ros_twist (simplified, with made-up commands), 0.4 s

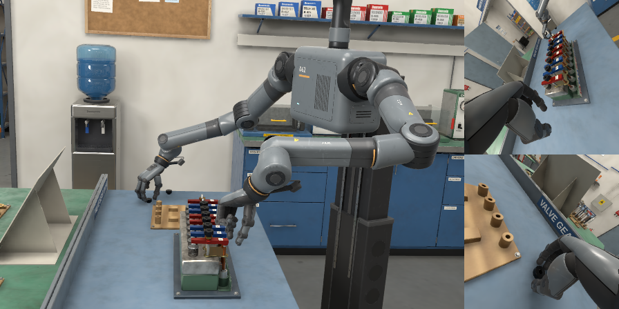R 446 -618 24, 0 0 -100, 99 16 0, 29, tips 16 24 123, 26 70 125, 6 69 124, -13 40 67. L 539 299 217, 17 4 -98, -25 97 0, 13, tips 16 -26 123, 25 -67 125, 6 -43 74, -13 -40 67. Base. Camera 1129 1417 719, -44 -87 -23, -89 45 5

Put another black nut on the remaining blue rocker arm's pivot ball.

right_twist: {linear: {x: 0.000, y: 0.000, z: -0.011}, angular: {x: 0.00, y: 0.00, z: 0.00}}
right_gripper: {position: 0.030}
right_thumb: {thumb_x: 0.000, thumb_y: 0.000, thumb_z: 0.000}
right_index: {index_x: 0.000, index_y: 0.000, index_z: 0.000}
right_middle: {middle_x: 0.000, middle_y: 0.000, middle_z: 0.000}
right_ring: {ring_x: 0.000, ring_y: 0.000, ring_z: 0.000}
left_twist: {linear: {x: 0.000, y: 0.000, z: 0.000}, angular: {x: 0.00, y: 0.00, z: 0.00}}
left_gripper: {position: 0.013}
left_thumb: {thumb_x: 0.000, thumb_y: 0.000, thumb_z: 0.000}
left_index: {index_x: 0.000, index_y: 0.000, index_z: 0.000}
left_middle: {middle_x: 0.000, middle_y: 0.000, middle_z: 0.000}
left_ring: {ring_x: 0.000, ring_y: 0.000, ring_z: 0.000}
cmd_vel: {linear: {x: 0.000, y: 0.000}, angular: {z: 0.000}}
